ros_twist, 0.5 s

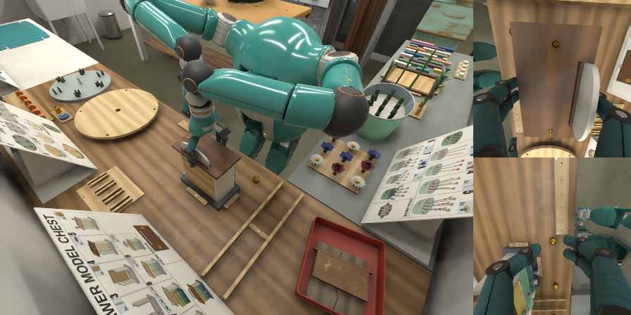R 330 -102 162, 0 0 -100, -100 -2 0, 34, tips 0 -26 145, 12 25 147, -12 25 147. L 450 72 188, 0 0 -100, 100 0 0, 99, tips 0 59 146, 12 -56 147, -12 -56 147. Base. Camera 728 418 668, -50 -42 -76, -66 75 1

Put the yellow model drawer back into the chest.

right_twist: {linear: {x: -0.001, y: 0.017, z: -0.024}, angular: {x: 0.00, y: 0.00, z: 0.00}}
right_gripper: {position: 0.034}
right_thumb: {thumb_x: 0.000, thumb_y: 0.000, thumb_z: 0.000}
right_index: {index_x: 0.000, index_y: 0.000, index_z: 0.000}
right_middle: {middle_x: 0.000, middle_y: 0.000, middle_z: 0.000}
left_twist: {linear: {x: 0.000, y: 0.000, z: -0.002}, angular: {x: 0.00, y: 0.00, z: 0.00}}
left_gripper: {position: 0.084}
left_thumb: {thumb_x: 0.000, thumb_y: 0.025, thumb_z: -0.002}
left_index: {index_x: 0.000, index_y: -0.019, index_z: -0.002}
left_middle: {middle_x: 0.000, middle_y: -0.023, middle_z: -0.002}
cmd_vel: {linear: {x: 0.000, y: 0.000}, angular: {z: 0.000}}
